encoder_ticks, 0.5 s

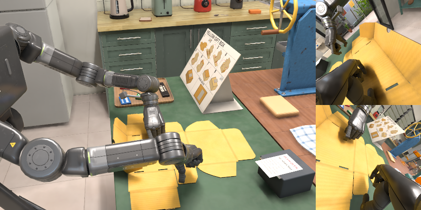R joints 63 13 -48 40 82 -60 -69, 646 -85 35, 18 6 -98, 28 95 11, 28, tips 16 17 107, 16 77 108, 6 44 74, -10 40 66, -22 39 60. L joints 45 28 -44 76 75 -71 -52, 512 127 -1, 1 -1 -100, -22 97 -1, 27, tips 16 -18 106, 16 -76 107, 6 -44 74, -10 -40 66, -21 -39 59. Torso joints 346. Base. Camera 620 -810 688, -7 87 -49, 100 6 -3
2760,2190,1500,2505,2980,1364,1268,28,16,17,107,16,77,108,6,44,74,-10,40,66,-22,39,60,2555,2369,1551,2912,2905,1238,1455,27,16,-18,106,16,-76,107,6,-44,74,-10,-40,66,-21,-39,59,346,0,0,2048

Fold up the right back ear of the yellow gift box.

2767,2129,1518,2362,2983,1415,1174,28,16,17,106,16,77,108,6,44,75,-10,40,66,-21,39,60,2550,2366,1546,2899,2903,1241,1445,32,15,-15,107,15,-81,110,6,-44,74,-10,-40,66,-21,-39,60,346,0,0,2048
